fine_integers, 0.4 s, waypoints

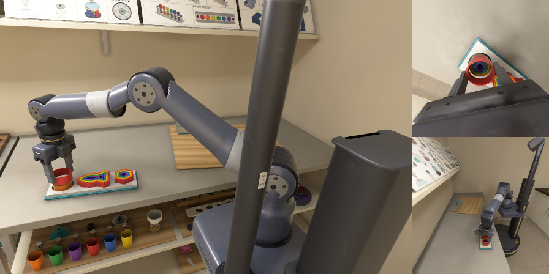R 440 524 63, 1 0 -100, 75 -66 1, 61. Base. Camera -360 388 558, 82 -37 -44, -38 -92 7
43971,52359,6331,28634,12882,136,6073,0,0,0

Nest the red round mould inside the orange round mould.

43917,52395,5869,28677,12899,412,5911,2,-13,0
